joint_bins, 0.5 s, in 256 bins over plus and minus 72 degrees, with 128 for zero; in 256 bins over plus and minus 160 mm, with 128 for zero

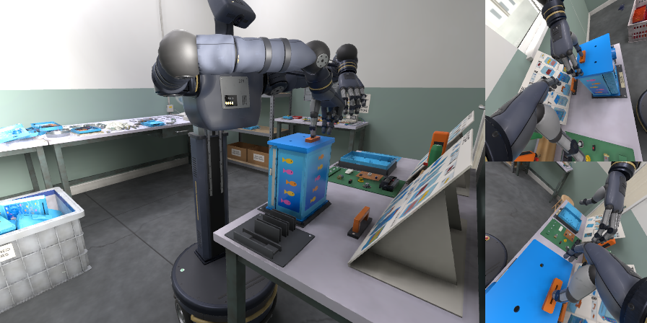R joints 97 18 -91 93 116 -59 -33, 447 86 248, 0 -1 -100, -22 98 -1, 73, tips 15 3 124, 24 91 126, 7 90 125, -10 40 66, -22 39 60. L joints 125 83 -109 131 101 -63 5, 401 252 288, 0 0 -100, -72 70 0, 96, tips 15 32 110, 21 -126 111, 4 -127 111, -12 -127 108, -30 -122 87. Torso joints 649. Base. Camera 914 -519 381, -79 54 -30, 57 82 -1

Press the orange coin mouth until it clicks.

127 128 127 128 126 129 128 191 128 128 128 128 128 128 128 128 128 128 128 128 128 128 128 128 128 128 128 128 128 128 255 128 128 128 128 128 128 128 128 128 128 128 128 128 128 128 128 128 128 128
